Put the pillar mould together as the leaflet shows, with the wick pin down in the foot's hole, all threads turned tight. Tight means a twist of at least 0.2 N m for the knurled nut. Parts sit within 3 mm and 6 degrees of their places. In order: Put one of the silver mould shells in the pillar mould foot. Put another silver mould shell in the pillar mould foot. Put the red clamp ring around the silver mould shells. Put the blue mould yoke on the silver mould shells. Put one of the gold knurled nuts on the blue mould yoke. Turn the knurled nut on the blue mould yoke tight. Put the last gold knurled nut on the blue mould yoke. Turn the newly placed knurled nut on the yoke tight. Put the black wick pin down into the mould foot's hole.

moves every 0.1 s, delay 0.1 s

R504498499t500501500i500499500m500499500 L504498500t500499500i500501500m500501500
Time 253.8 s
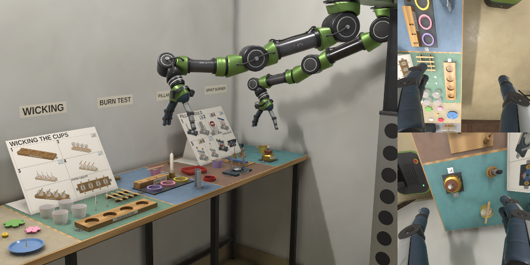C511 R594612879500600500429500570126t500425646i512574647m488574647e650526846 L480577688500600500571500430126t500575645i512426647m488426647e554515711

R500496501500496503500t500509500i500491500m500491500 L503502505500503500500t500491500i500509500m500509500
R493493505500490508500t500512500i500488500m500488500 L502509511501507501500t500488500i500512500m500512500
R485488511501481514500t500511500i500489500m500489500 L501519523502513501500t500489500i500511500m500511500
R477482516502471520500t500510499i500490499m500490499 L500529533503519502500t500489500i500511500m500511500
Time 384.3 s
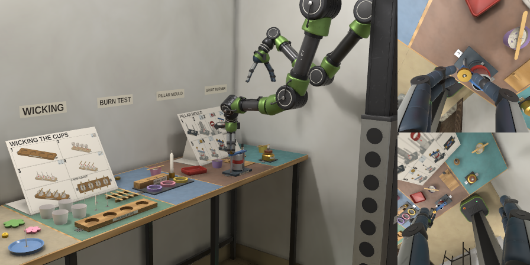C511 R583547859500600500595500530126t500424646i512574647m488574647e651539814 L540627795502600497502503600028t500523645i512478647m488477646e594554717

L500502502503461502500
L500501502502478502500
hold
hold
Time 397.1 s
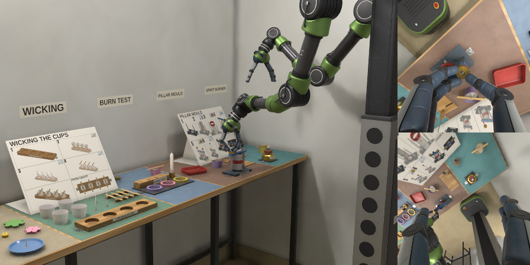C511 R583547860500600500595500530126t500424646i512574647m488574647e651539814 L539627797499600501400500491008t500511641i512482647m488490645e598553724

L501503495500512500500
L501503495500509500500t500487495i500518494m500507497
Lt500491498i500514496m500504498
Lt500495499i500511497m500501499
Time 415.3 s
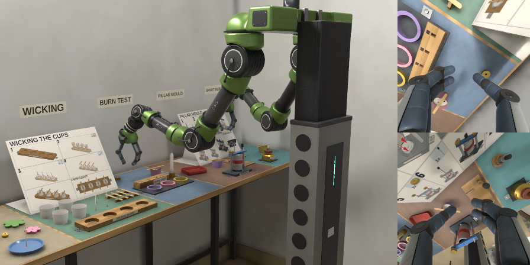C511 R537611858500600500596500530027t500477646i512522646m488522647e591591793 L420633762500600500404500527033t500526646i512476647m488476647e499594700

R501499499 L473514521
L464520527500499500500
L462525529
L466529526
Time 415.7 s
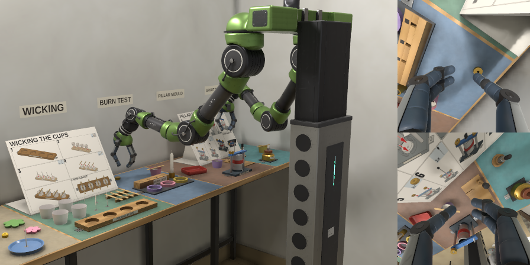C511 R537611858500600500596500530027t500477646i512522646m488522647e591591793 L411638769501600500404501527033t500526646i512476647m488476647e493588705

L477529517501499501500
L488525509
L496517502
hold
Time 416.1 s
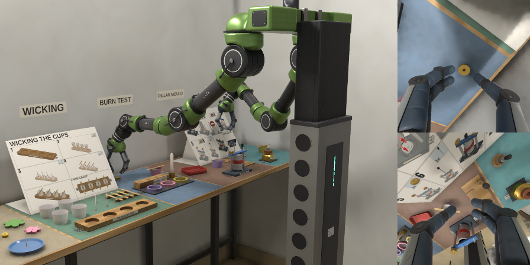C511 R537611858500600500596500530027t500477646i512522646m488522647e591591792 L403647776501600500403501526033t500526646i512476647m488476647e484575713

L501503499
hold
hold
hold
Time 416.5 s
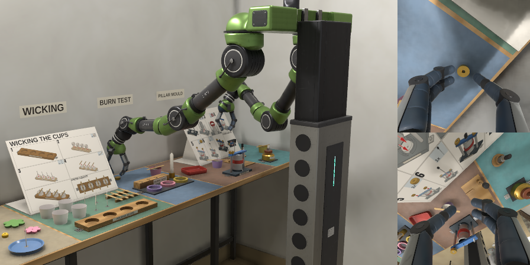C511 R537611858500600500596500530027t500477646i512522646m488522647e591591792 L403649776500600500403500526033t500526646i512476647m488476647e483574714

hold
L501507499
L501514499500500501500
L501518499
L501516500
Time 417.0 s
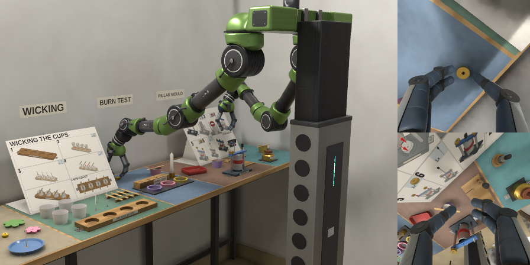C511 R537611858500600500596500530027t500477646i512522646m488522647e591591793 L403651776500600500403500526033t500526646i512476647m488476647e483573715

L501510499
hold
L502501498
hold
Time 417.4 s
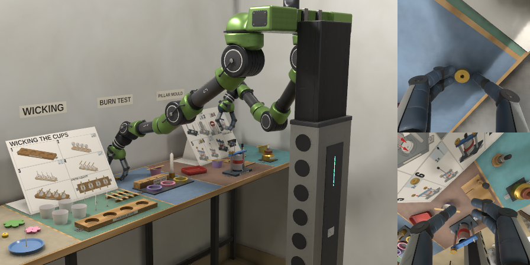C511 R537611858500600500596500530027t500477646i512522646m488522647e591591792 L403655776500600500403500526033t500526646i512476647m488475647e481570716

hold
Li500499500
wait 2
Lt500495500i500504500m500505500
hold
Lt500495500i500505500
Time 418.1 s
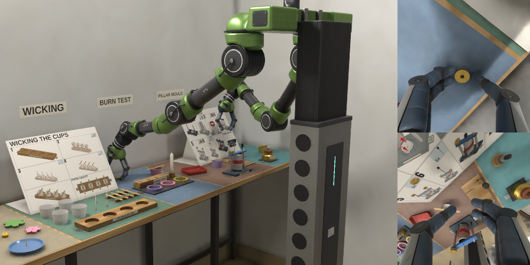C511 R538611858500600500596500530027t500477646i512522646m488522647e591591793 L403655776499600500403499526030t500524646i512477646m488476647e481570716

Lt500495500i500505500m500505500
Lt500495500i500505500m500505500
Lt500494500i500505500m500505500
Lt500499500i500501500m500505500
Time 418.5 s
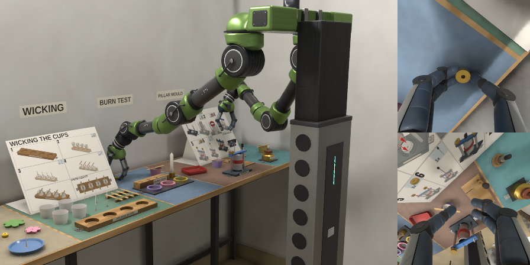C511 R538611858500600500596500530027t500477646i512522646m488522647e591591793 L403655776499600500403499526021t500520646i512481647m488482647e481570716

Lt500496498i500502499m500502499
Lt500492497i500506498m500505498
Lt500486495i500509497m500508497
Lt500486495i500510497m500509497
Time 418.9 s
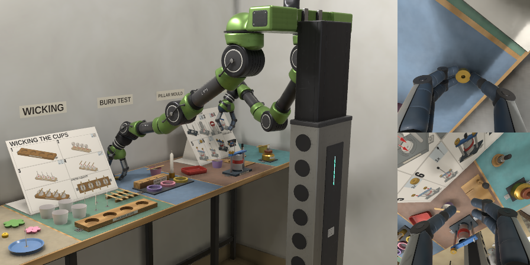C511 R538611858500600500596500530027t500477646i512522646m488522647e591591793 L403655776499600500403499526019t500519645i512482646m488483646e481570716

hold
L502500497i500511497
Lm500510497
Lt500488496
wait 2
R500497499e499496501 L502497497e497491503
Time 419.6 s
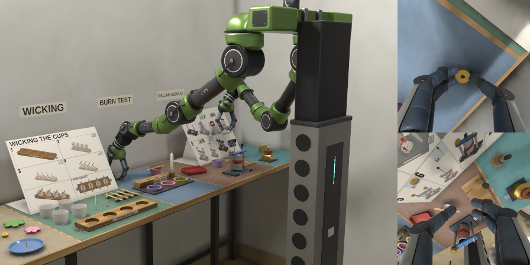C511 R538611858500600500596500530027t500477646i512522646m488522647e591591793 L403655776499600500403499526017t500517645i512483646m488484646e481570716

R500492499e499491501 L502492497e497486503
R500485499e499484501 L502485497e497480502
R501478499e499478501 L501477498e498474502
R501471499e499473502 L502470498e499472501
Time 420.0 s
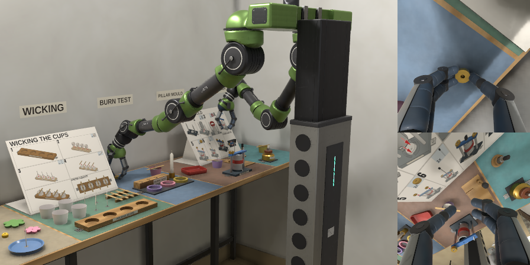C511 R537609858500600500596500530027t500477646i512522646m488522647e591589792 L403653776500600500403500526017t500517645i512482647m488484646e481567717

R501466499e498469503 L502464498e501473500
R501464499e498468503 L502462498e501473499
R501466499e498469503 L502465498e500471500
R501468499e498470502 L502468498e499469501
